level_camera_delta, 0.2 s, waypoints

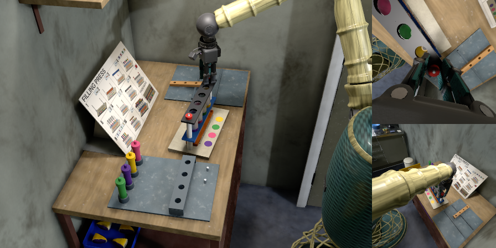R 56 943 1360, 0 100 0, -30 0 95, 31. Camera 1140, -2 66 75, 100 3 0

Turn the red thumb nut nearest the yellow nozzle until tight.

R527499507500495500499
